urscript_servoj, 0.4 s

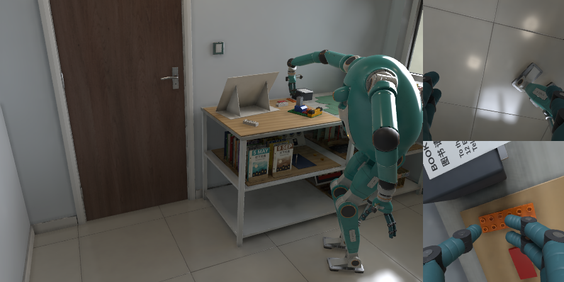R joints 66 91 -84 39 111 -68 -141, 358 -793 853, -8 -20 -98, -26 95 -17, 29, tips 0 -24 146, 12 22 147, -12 23 147. L joints 25 71 -111 107 -21 -38 -107, -8 395 521, 0 -1 -100, 67 -75 1, 126, tips 0 75 145, 12 -74 147, -12 -74 147. Torso joints 447. Base. Camera 538 1809 1480, 16 -91 -38, -99 -17 0
servoj([1.1579, 1.5820, -1.4637, 0.6865, 1.9353, -1.1888, -2.4600]) # right
rq_move(197) # right
set_thumb([0.000, -0.024, 0.146]) # right
set_index([0.012, 0.022, 0.147]) # right
set_middle([-0.012, 0.023, 0.147]) # right
servoj([0.4386, 1.2352, -1.9428, 1.8614, -0.3723, -0.6696, -1.8641]) # left
rq_move(0) # left
set_thumb([0.000, 0.075, 0.145]) # left
set_index([0.012, -0.074, 0.147]) # left
set_middle([-0.012, -0.074, 0.147]) # left
set_torso([0.447])
set_base([0.000, 0.000, 0.0000])

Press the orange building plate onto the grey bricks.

servoj([1.1022, 1.5150, -1.4477, 0.6139, 1.9592, -1.1518, -2.4843]) # right
rq_move(243) # right
set_thumb([0.000, -0.014, 0.144]) # right
set_index([0.012, 0.012, 0.146]) # right
set_middle([-0.012, 0.013, 0.146]) # right
